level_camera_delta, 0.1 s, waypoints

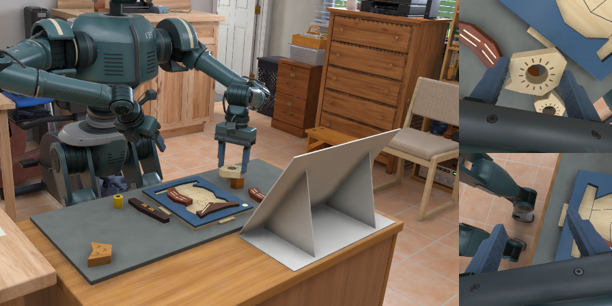R -195 484 1339, 26 76 60, 92 0 -39, 73. L 46 538 1349, -2 100 -6, -90 1 43, 63. Base. Camera 633, 2 35 94, 100 -7 0

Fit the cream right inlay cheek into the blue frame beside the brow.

R499500499500501500500 L470500450500448500490 B500500500
